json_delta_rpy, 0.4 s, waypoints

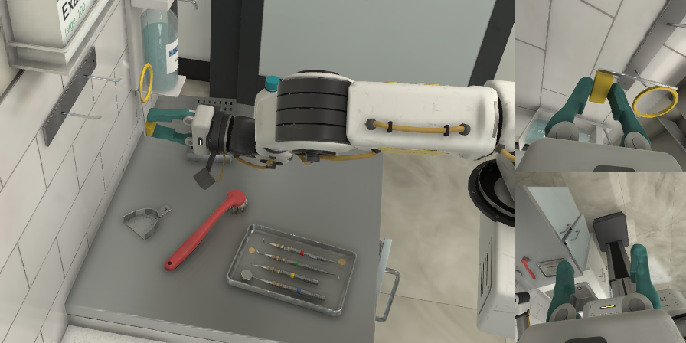R 463 35 455, 0 0 -100, 0 -100 0, 72. L 183 715 259, -8 100 -1, -14 0 99, 19. Camera -632 381 982, 72 14 -68, 25 -97 6

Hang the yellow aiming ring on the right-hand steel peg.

{"right": {"position": {"x": -0.3, "y": 0.1, "z": 0.1}, "rotation": {"roll": 0.1, "pitch": -0.1, "yaw": 0.0}}, "left": {"position": {"x": -6.1, "y": 51.5, "z": -4.0}, "rotation": {"roll": 0.0, "pitch": 0.1, "yaw": -0.5}, "grip": 0.13}}
